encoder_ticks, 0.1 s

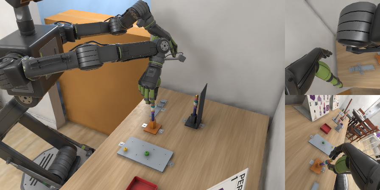R joints 103 -7 -116 33 -84 116 -40, 581 -110 937, 1 -1 -100, -32 -95 1, 18, tips 15 30 125, 24 63 125, 7 64 126, -10 40 66, -22 39 60. L joints 91 23 -61 82 56 -97 48, 597 108 1046, 0 0 -100, -100 0 0, 96, tips 15 12 123, 21 -106 124, 4 -106 125, -13 -107 122, -28 -104 102. Torso joints 324. Base. Camera 660 -936 1515, -12 82 -56, 99 14 -1
3217,1970,724,2427,1097,3363,1596,18,15,30,125,24,63,125,7,64,126,-10,40,66,-22,39,60,3087,2313,1357,2981,2682,945,2595,96,15,12,123,21,-106,124,4,-106,125,-13,-107,122,-28,-104,102,324,0,0,2048

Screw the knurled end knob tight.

3237,2005,727,2519,1088,3332,1584,18,15,30,125,23,63,125,7,63,126,-10,40,65,-21,39,60,3087,2313,1357,2982,2682,945,2595,96,15,12,123,21,-106,124,4,-106,125,-13,-107,122,-28,-104,102,324,0,0,2048
